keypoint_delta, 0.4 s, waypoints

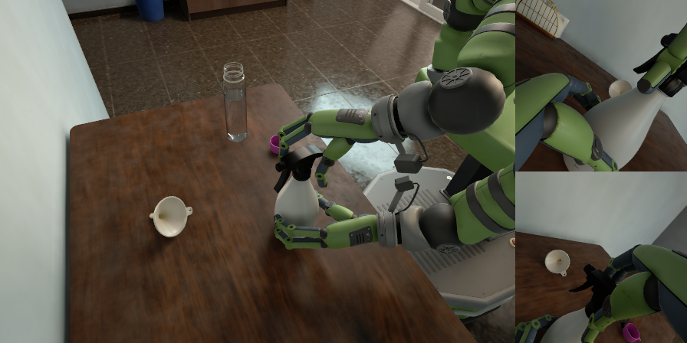R 86 419 389, -27 96 12, -86 -29 42, 51, tips 15 8 146, 23 75 144, 6 74 143. L 84 536 397, -61 37 70, 75 0 66, 87, tips 15 10 145, 23 -92 144, 6 -93 144. Camera 1345, 0 73 68, 100 0 0

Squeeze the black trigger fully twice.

R499447519519503492477499441t500493499i500506500m500506500 L500500500489500491511500510t500485503i499513499m500508499
